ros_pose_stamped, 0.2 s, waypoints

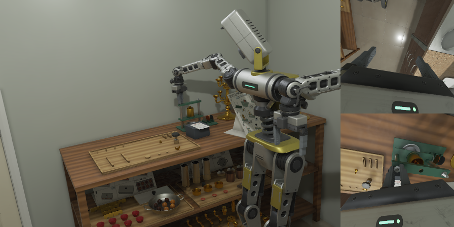R 135 -732 204, 0 0 -100, -92 -39 0, 15. L 286 443 298, 0 0 -100, 0 100 0, 110. Base. Camera 1091 1278 774, -38 -88 -28, -90 42 -9
right_pose: {position: {x: 0.1354, y: -0.7322, z: 0.2045}, orientation: {x: 0.835, y: -0.551, z: 0.000, w: 0.002}}
right_gripper: {position: 0.0147}
left_pose: {position: {x: 0.2861, y: 0.4429, z: 0.2985}, orientation: {x: 0.000, y: 1.000, z: 0.000, w: 0.000}}
left_gripper: {position: 0.1100}
base: {forward: 0.0000, left: 0.0000, turn_left: 0.000}

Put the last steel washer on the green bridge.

right_pose: {position: {x: 0.1354, y: -0.7324, z: 0.1999}, orientation: {x: 0.835, y: -0.551, z: -0.001, w: 0.002}}
right_gripper: {position: 0.0124}
left_pose: {position: {x: 0.2861, y: 0.4425, z: 0.2988}, orientation: {x: 0.000, y: 1.000, z: 0.000, w: 0.000}}
base: {forward: 0.0002, left: 0.0000, turn_left: 0.000}
